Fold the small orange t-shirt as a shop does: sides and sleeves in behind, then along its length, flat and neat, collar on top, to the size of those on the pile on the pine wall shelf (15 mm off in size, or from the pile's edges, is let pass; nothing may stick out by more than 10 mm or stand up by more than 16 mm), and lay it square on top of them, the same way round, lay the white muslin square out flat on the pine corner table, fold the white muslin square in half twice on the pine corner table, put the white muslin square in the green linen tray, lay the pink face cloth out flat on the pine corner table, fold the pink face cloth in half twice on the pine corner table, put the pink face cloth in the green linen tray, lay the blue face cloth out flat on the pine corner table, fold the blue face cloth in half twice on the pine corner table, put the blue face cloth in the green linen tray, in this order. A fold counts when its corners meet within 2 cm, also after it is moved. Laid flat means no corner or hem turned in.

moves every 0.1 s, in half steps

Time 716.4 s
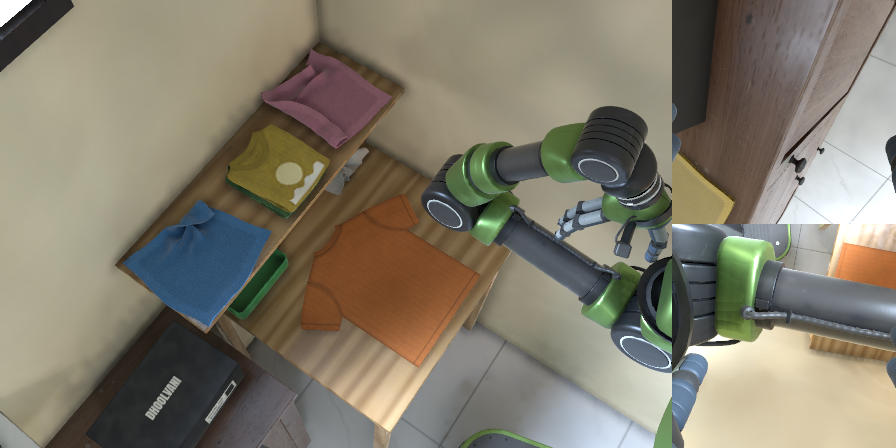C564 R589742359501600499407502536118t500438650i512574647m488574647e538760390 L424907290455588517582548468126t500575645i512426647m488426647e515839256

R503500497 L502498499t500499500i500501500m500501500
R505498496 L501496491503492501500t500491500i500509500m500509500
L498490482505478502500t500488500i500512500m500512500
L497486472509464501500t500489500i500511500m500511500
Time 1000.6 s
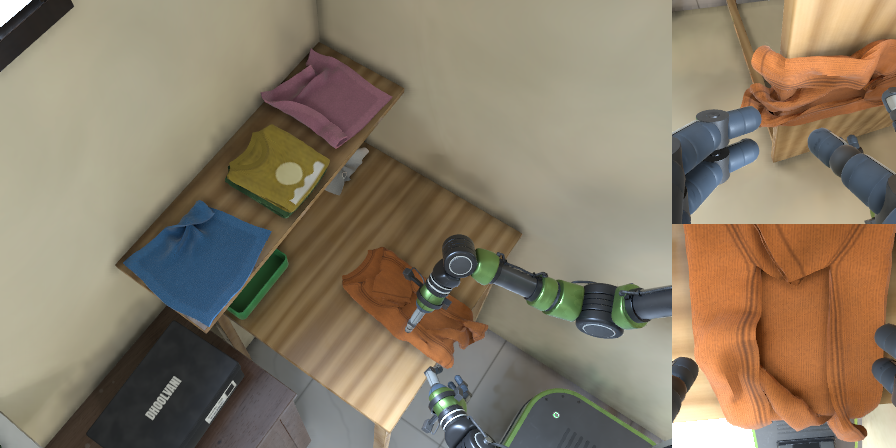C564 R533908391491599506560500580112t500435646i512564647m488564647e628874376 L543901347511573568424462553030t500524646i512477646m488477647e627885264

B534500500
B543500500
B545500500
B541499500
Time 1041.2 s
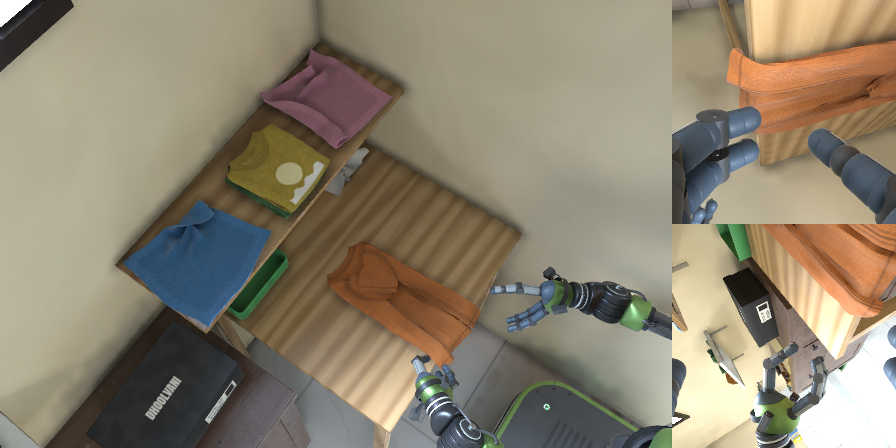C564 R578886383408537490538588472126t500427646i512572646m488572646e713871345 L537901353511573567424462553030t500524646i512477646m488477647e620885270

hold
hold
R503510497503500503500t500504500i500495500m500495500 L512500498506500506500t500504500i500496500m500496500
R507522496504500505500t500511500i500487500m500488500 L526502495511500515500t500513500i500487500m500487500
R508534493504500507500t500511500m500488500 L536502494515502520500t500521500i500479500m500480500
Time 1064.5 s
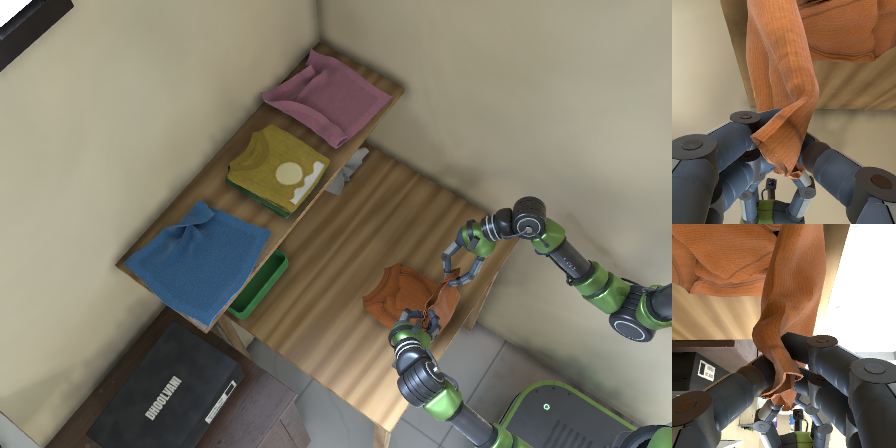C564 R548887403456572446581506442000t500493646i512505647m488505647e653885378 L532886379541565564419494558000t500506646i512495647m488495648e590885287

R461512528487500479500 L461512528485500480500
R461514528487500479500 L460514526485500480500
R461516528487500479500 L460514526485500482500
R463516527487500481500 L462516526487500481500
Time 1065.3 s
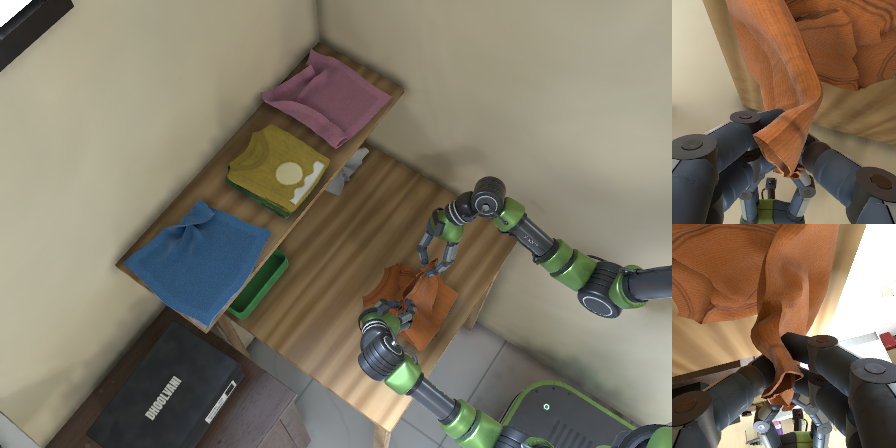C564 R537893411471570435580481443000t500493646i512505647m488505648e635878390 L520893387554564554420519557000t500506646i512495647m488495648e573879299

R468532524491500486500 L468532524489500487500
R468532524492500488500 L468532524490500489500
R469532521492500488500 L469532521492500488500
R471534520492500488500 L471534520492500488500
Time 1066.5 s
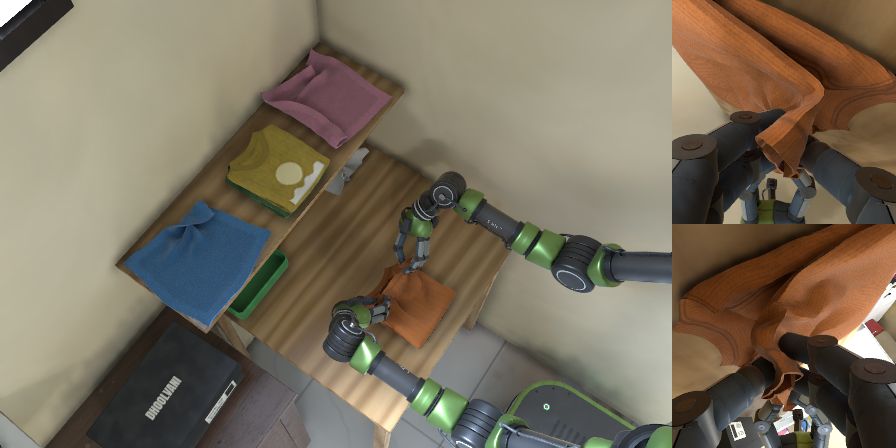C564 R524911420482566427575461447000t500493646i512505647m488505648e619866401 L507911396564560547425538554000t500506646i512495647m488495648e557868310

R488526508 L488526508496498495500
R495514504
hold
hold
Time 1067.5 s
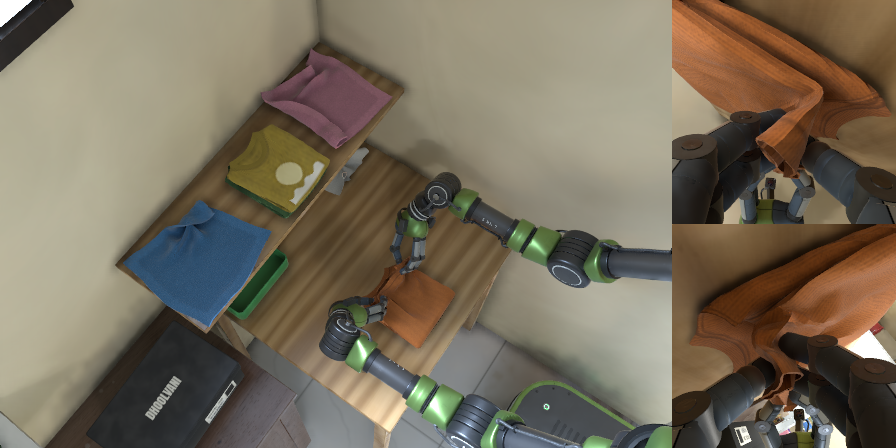C564 R523914421483566427575460447000t500493646i512505647m488505648e617864403 L506914397565560546425540553000t500506646i512495647m488495648e554865312

R507504496497500497500 L507506496497500497500
R509508495496500495500 L508508493496500495500
R509510495496500495500 L508508493496500495500
L507506496
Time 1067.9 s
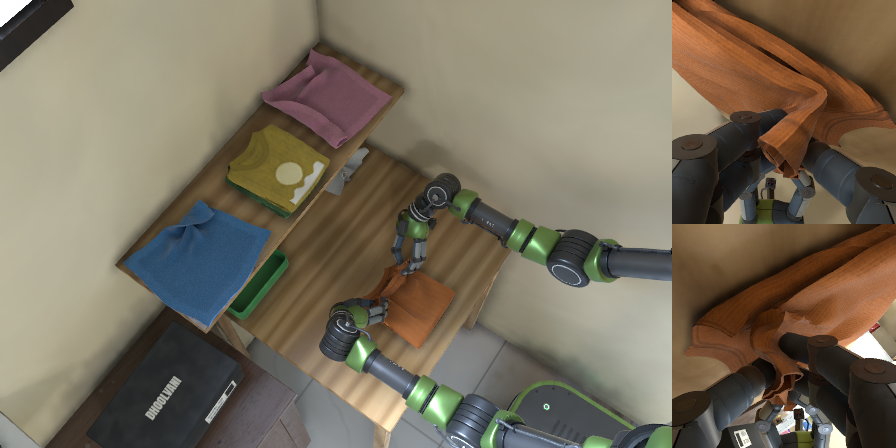C564 R524915420485565425573457448000t500493646i512505647m488505648e616863403 L507915396567559545426543552000t500506646i512495647m488495648e554865312

hold
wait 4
R503498497
L503496497
hold
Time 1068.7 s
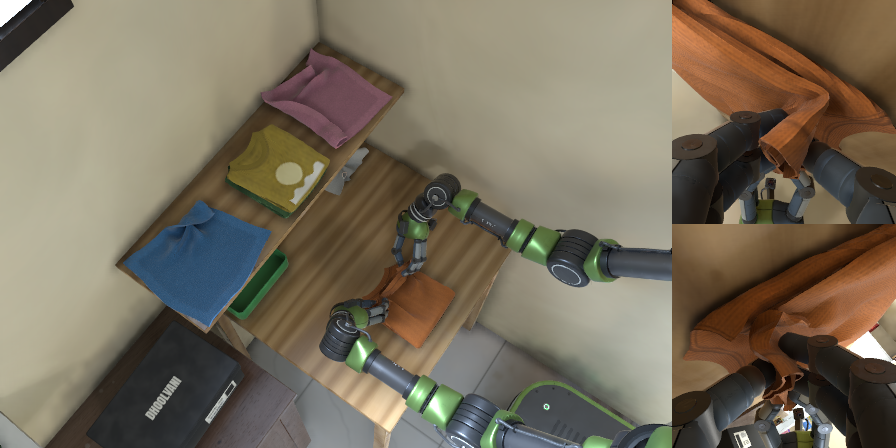C564 R524916420485565425573456448000t500493646i512505647m488505648e617863403 L507916396567559545426544552000t500506646i512495647m488495648e554865312

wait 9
Rt500533478m500473484
Rt500524485i500483490m500481489 L502498499t500477485i500517490m500520489
R500496500t500501496i500503497m500503497 Lt500500495i500496497m500497496
Rt500480499i500521499m500522499 Lt500520500i500479500m500481499
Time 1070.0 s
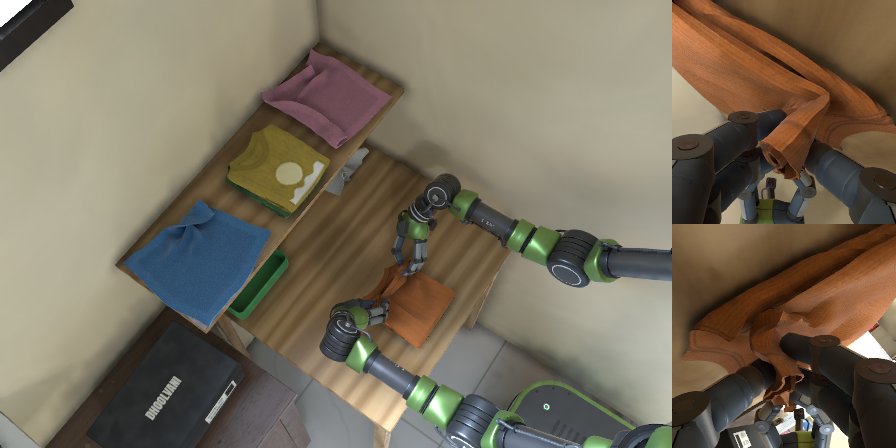C564 R524916420485565425573456448000t500492644i512507646m488507646e617863403 L507915396567559545426544552000t500507644i512493645m488494646e554865312

Rt500475500i500525500m500524499 Lt500526500i500474500m500477499
Rt500473501i500526501m500526500 Lt500527502i500475501m500473500
Rt500487500i500513500m500513500 Lt500513500i500488500m500485500
Rt500496500i500504500m500505500 Lt500503500i500496500m500493500
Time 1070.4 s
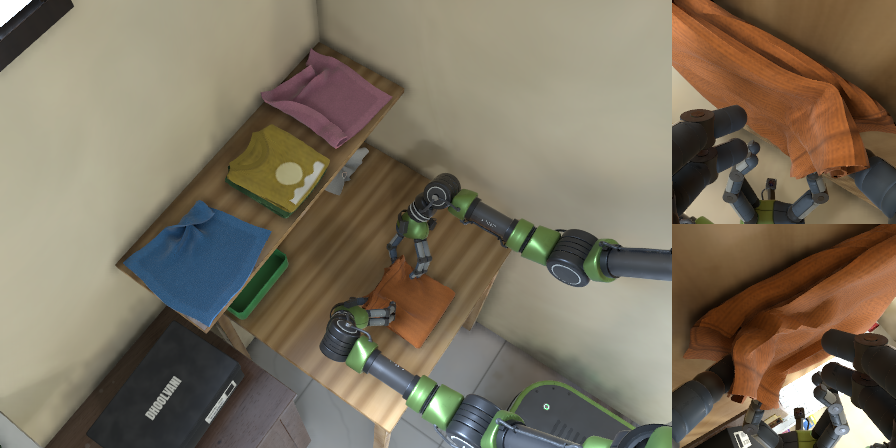C564 R524915420485565425573456448048t500467645i512532646m488531646e616863403 L507915396567559545426544552047t500533645i512468646m488469646e554865312

Rt500501500 Li500501500
L500498500
Lm500501500
R500498500 L500496500
L500496500
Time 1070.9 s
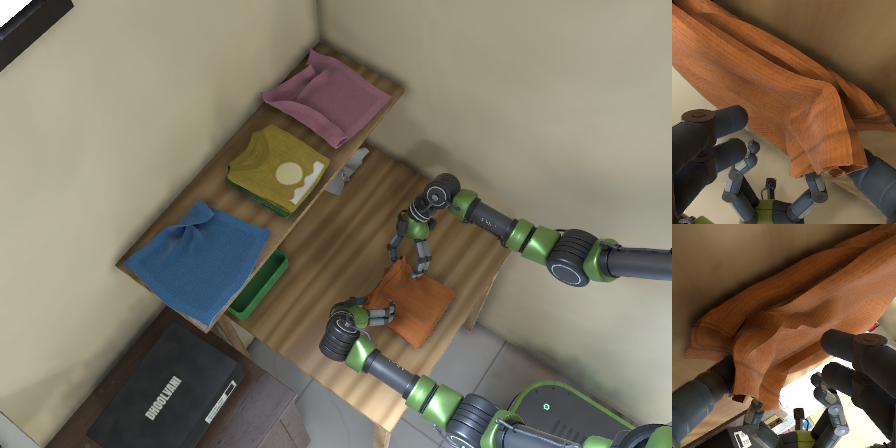C564 R524915420485565425573456448046t500468645i512531646m488531646e616863403 L507915396567559545427544552045t500532645i512469646m488469646e554865312

R500496500 L500496500
L500496500
R500496500 L498496501
R499496503 L496496501
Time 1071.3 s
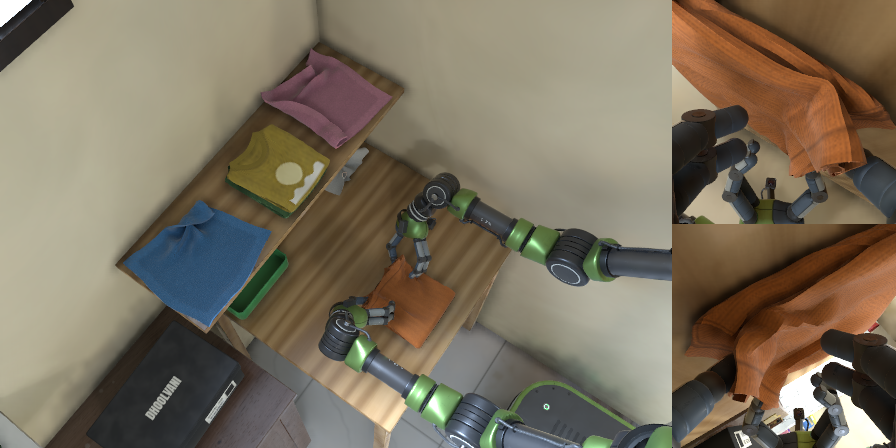C564 R524915420485565425573456448046t500468645i512531646m488531646e616863404 L506915396567559545426544552045t500532645i512469646m488469646e553865313

R498496507 L494496500
R498498511 L489498499
R496496514 L485498499
R496496518 L482496498
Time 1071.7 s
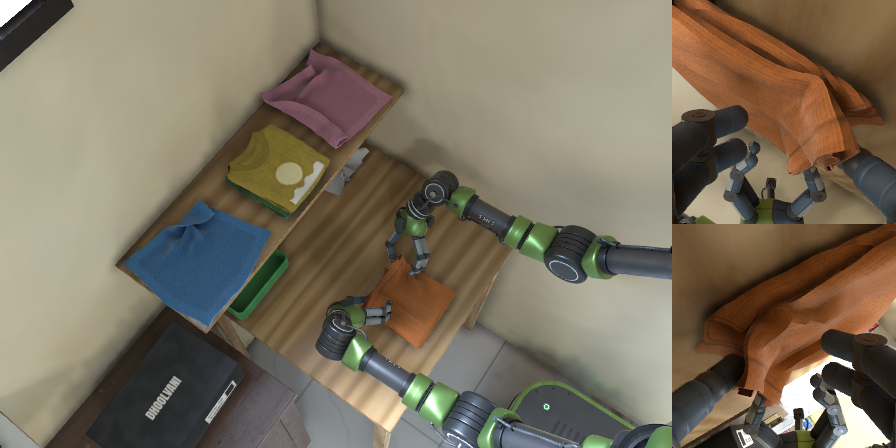C564 R523915422485564425573456448046t500468645i512531646m488531646e615861405 L505915396567559545427544552045t500532645i512469646m488469646e552863313

R494492519 L480492496
R496490520 L479490494
R499480522 L478484491
R501472523 L476478485
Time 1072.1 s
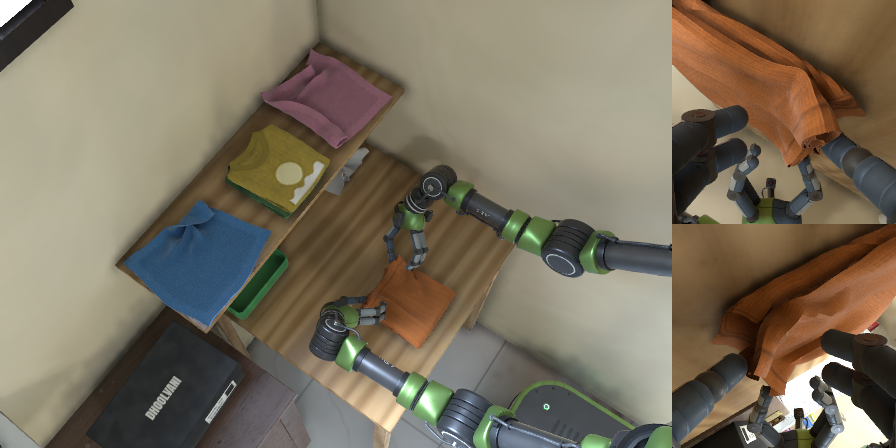C564 R522913426485564425573456448046t500468645i512531646m488531646e613859407 L501913396567559545427544552045t500532645i512469646m488469646e549861314

R505462521 L474470479
R508456523 L473464476
R508452523 L471460472
R510450522 L471460472
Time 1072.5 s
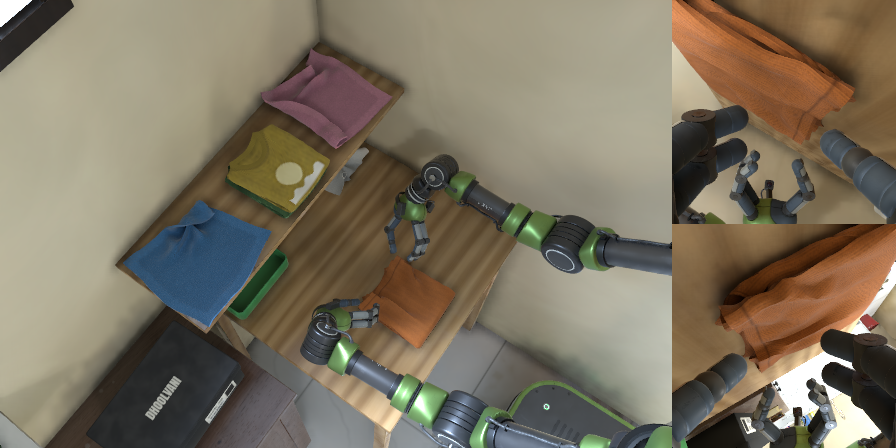C564 R523907429485565425573456448046t500468645i512531646m488531646e613857409 L496908392567559545426544552045t500532645i512469646m488469646e546859313

R508460516 L480470477
hold
R503488503 L497490492
hold
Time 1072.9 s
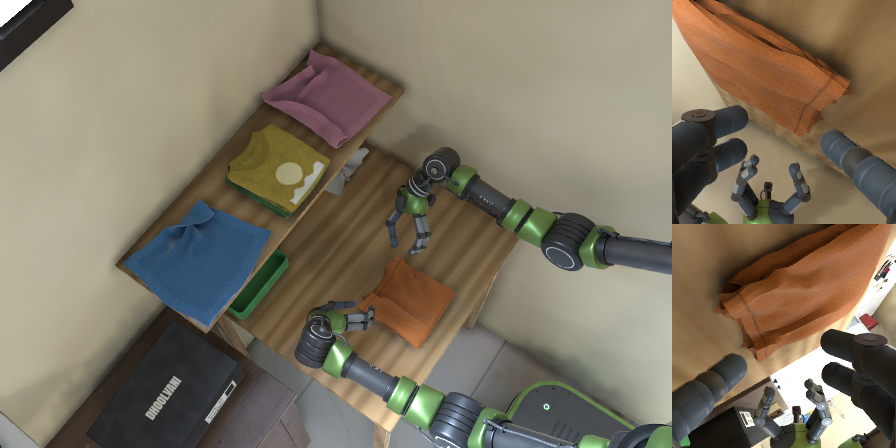C564 R523903431485565425573456448046t500468645i512531646m488531646e613857410 L494905390567559545426544552045t500532645i512469646m488469646e545858312

hold
hold
hold
R509500484508500504500 L518500498503502509500
R518502471514498510500 L535500499504502518500
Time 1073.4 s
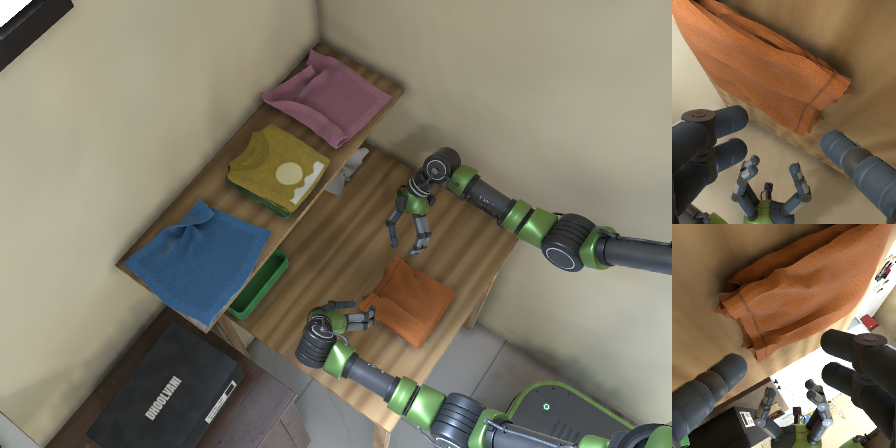C564 R523903431485566426574458447046t500468645i512531646m488531646e613857410 L495906390566560545426542552045t500532645i512469646m488469646e545859312

R524504458520498514500 L550500498506502525500
R526504453523498518500 L556498498505502528500
R526504453525498517500 L558498497508504529500
R526506453523498518500 L559498499506504530500
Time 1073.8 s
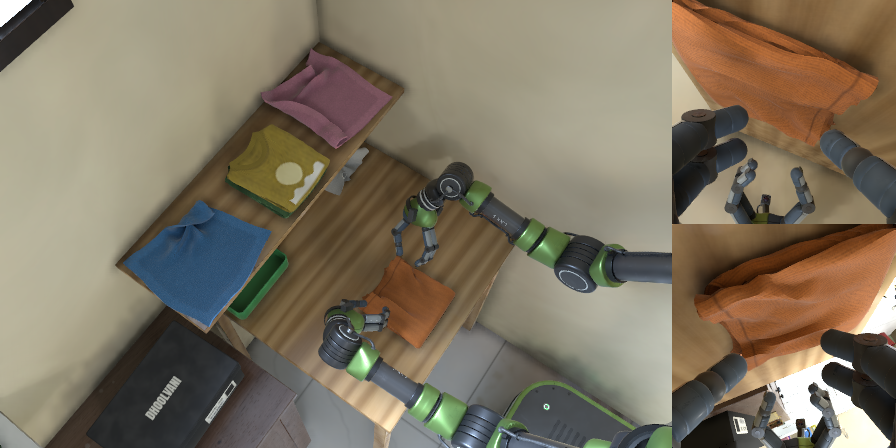C564 R527904424479573435577471444046t500468645i512531646m488531646e621867401 L503906390557568546421529555045t500532645i512470646m488469646e556869308

R526506453523498518500 L559500499508504529500
R526506453523496518500 L559500499508502529500
R526504453523498518500 L559500499507502527500
R526504453523498518500 L558498497507502527500
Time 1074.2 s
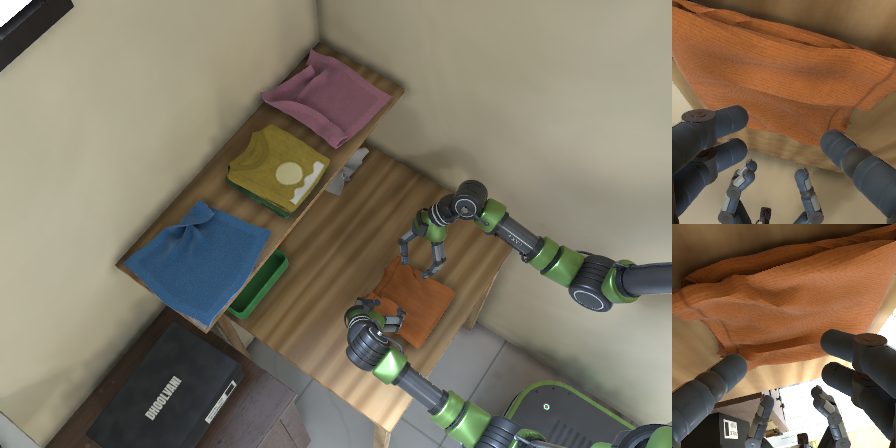C564 R530905418474578443580484442046t500468645i512531646m488531646e630875393 L510906390547574548419516556045t500532645i512470646m488469646e568876303

R526506453523498518500 L558498497508504529500
R527508455522498516500 L556502496507504527500
R523514463517498511500 L545510495505502520500
R519520475 L532520493
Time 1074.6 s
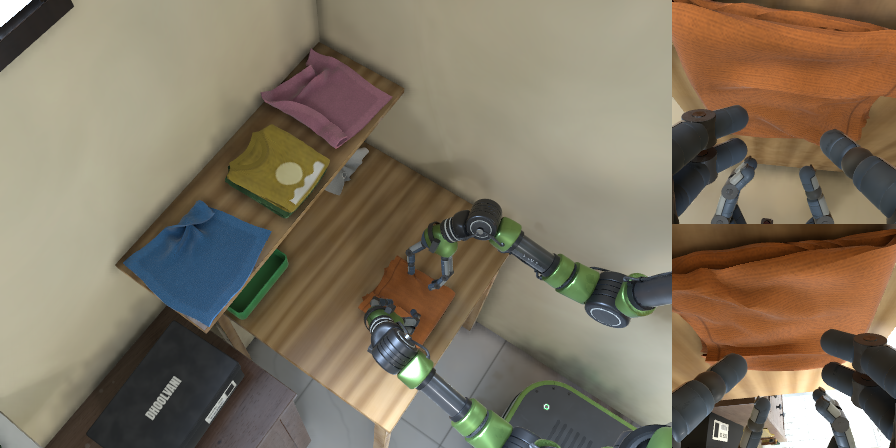C564 R534907411467582453581499442046t500468645i512531646m488531646e639881385 L519907389536579550418501558045t500532645i512470646m488469646e578881298

R515526482 L523526492
R513530487 L516530490501500502500
R513530489 L516530490
R514530491 L513530489
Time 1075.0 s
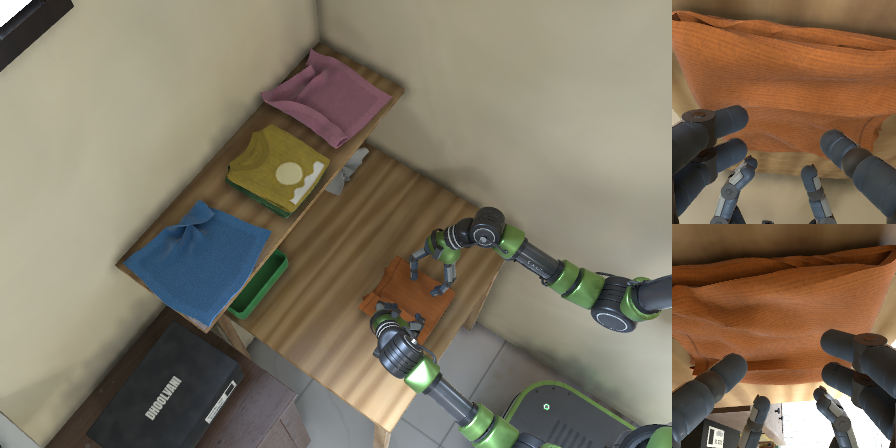C564 R536912409467582453581500442046t500468645i512531646m488531646e642882382 L522912388535579550418500558045t500532645i512470646m488469646e582882296

R512526492 L510526492
R507522496 L507524496
R503522497 L503520497
R502520499 L502520499
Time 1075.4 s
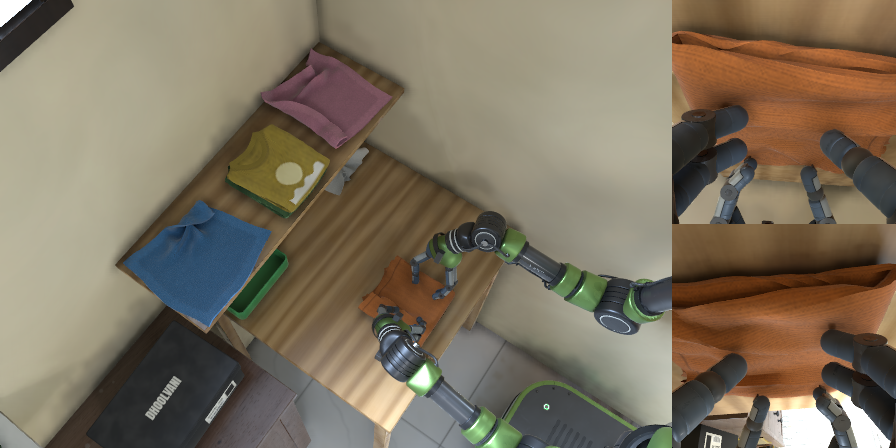C564 R537916408467582453581500442046t500468645i512531646m488531646e644883381 L523916387535579550418500558045t500532645i512470646m488469646e583883295

R502520499 L502518499
R502516499 L502518499
R502512499t500504500i500497500m500497500
Rt500508498i500494499m500494499
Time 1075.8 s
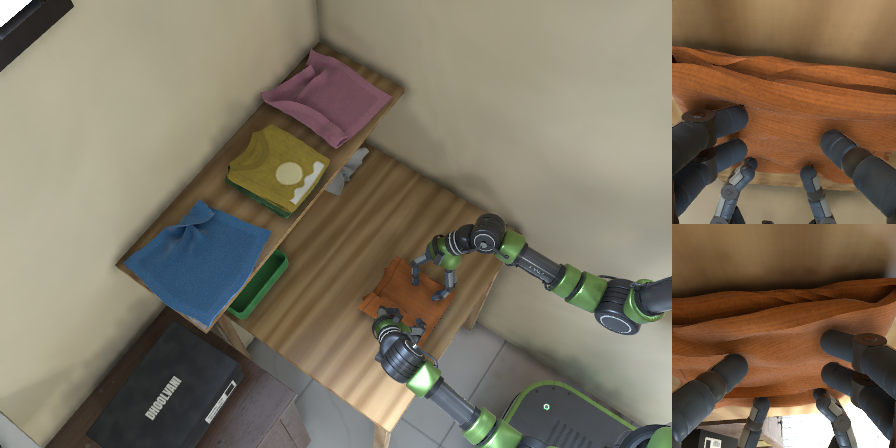C564 R537919408467582453581500442044t500469645i512530646m488530646e644883381 L523918388536579550418500558045t500532645i512470646m488469646e583883294

R505502496t500509498i500493499m500493499 L505502496
R510500492t500506499 L510500492
R514500491i500497500m500497500 L513498489
R515498489t500500501 L515498489
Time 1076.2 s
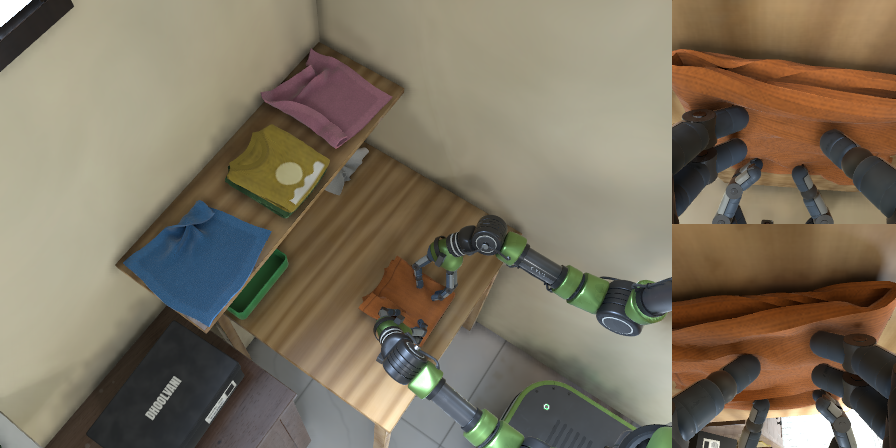C564 R538919407467582453581500442031t500477644i512524645m488524645e646883380 L524918387535579550418500558045t500532645i512470646m488469646e584883294

R515498489m500500501 L515500489
R515498489t500499501 L515498489
R516500490 L516498490
R514500491 L514498491
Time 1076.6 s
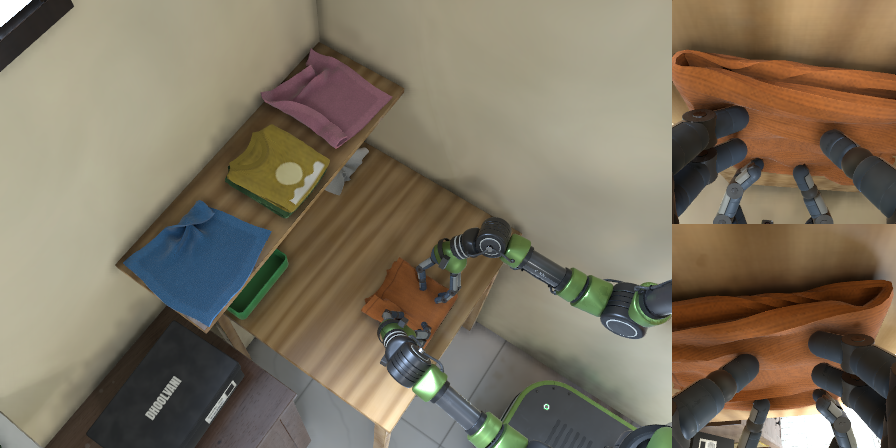C564 R540919406467582453581500442032t500475645i512523646m488525646e648884379 L526918385535579550418500558045t500532645i512470646m488469646e586884292

R510498492i500501501 L510500492
Rt500499500
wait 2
L502498499
hold
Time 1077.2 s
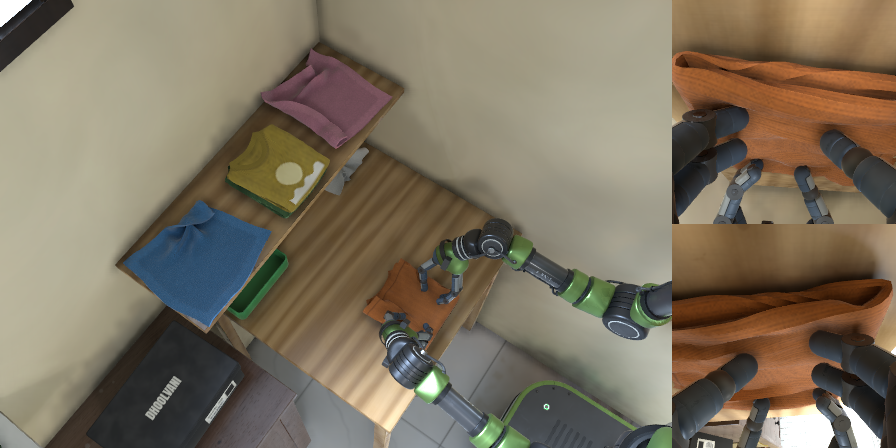C564 R541919405467582453581500442033t500475645i512524646m488525646e649884379 L527919384535579550418500558045t500532645i512470646m488469646e587884291

Li500499501
R502498499 L502496499
R500488500499500498500 L497488497497500499500
R499478503499500496500 L494478496
R497468503497500497500 L490470495495500498500
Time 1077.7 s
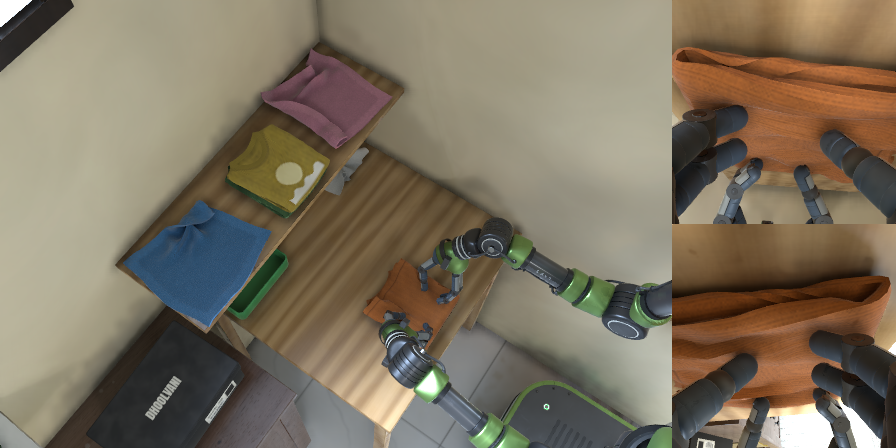C564 R541918405467582453581499442033t500475645i512524646m488525646e648884379 L527918384536579550418500558045t500532645i512469647m488469646e587884292

R495466504496500495500 L490466495494500496500
R494464502496500495500t500494500i500506500m500506500 L489464493494500496500i500500499
R494464502496500495500 L489466493
R496474501 L492474496497500497500
